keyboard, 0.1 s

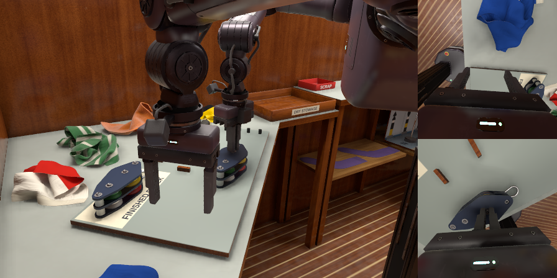R 67 334 785, 0 100 0, 70 0 72, 7. L -43 269 420, 0 100 0, -96 0 28, 79. Base. Camera 416, 0 37 93, 100 0 0

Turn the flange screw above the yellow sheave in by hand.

R> e13 x7
